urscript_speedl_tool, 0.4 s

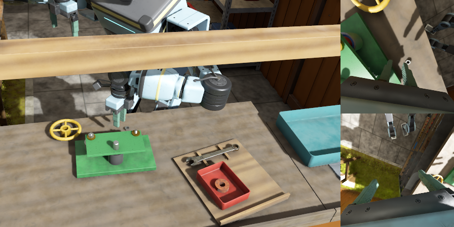R -335 725 1349, 0 100 0, 78 0 -63, 110. L -95 910 1057, -1 100 -1, 46 1 89, 27. Base. Camera 1848, 6 63 77, 100 -10 0

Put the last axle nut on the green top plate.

speedl(in_tool([0.000, 0.000, 0.000, 0.00, 0.00, 0.00]), a=5) # right
rq_move(0) # right
speedl(in_tool([-0.025, 0.087, 0.051, -0.01, -0.01, -1.33]), a=5) # left
rq_move(191) # left
set_base([0.000, 0.000, 0.000])
